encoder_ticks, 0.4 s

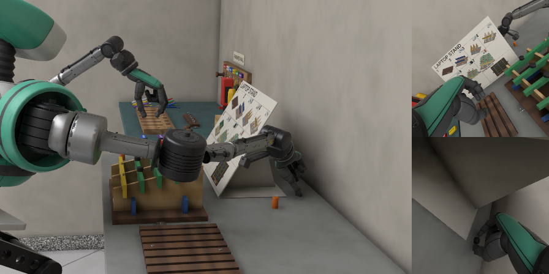R joints 88 48 -70 56 84 -43 -55, 756 -398 10, 37 -35 -86, 69 73 0, 10, tips 15 29 124, 15 65 126, 6 43 75, -10 40 66, -21 39 60. L joints 93 28 -53 100 67 -86 23, 564 7 188, 2 -4 -100, -77 63 -4, 23, tips 15 -28 125, 24 -66 125, 7 -66 125, -10 -40 66, -21 -39 60. Torso joints 146. Base. Camera -560 -1322 531, 70 68 -23, 70 -71 3
3048,2595,1250,2682,3006,1556,1426,10,15,29,124,15,65,126,6,43,75,-10,40,66,-21,39,60,3101,2366,1441,3182,2814,1075,2312,23,15,-28,125,24,-66,125,7,-66,125,-10,-40,66,-21,-39,60,146,0,0,2048

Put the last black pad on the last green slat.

3046,2594,1251,2678,3008,1557,1422,0,15,36,124,16,56,125,6,43,75,-10,40,66,-21,39,60,3102,2365,1440,3181,2814,1075,2312,22,14,-28,124,24,-66,126,7,-66,125,-10,-40,65,-21,-39,60,146,0,0,2048
